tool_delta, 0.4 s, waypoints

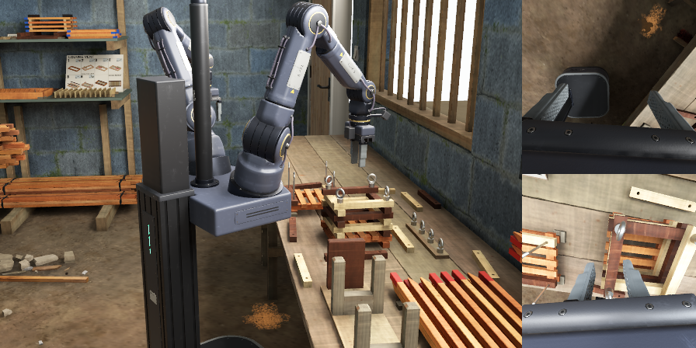R 304 444 1747, 0 100 0, 34 0 -94, 38. L -226 389 2223, 1 100 0, 88 -1 48, 110. Base. Camera 670, 0 27 96, 100 1 0

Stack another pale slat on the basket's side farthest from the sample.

R544594499499500556500 L500500500 B500500500
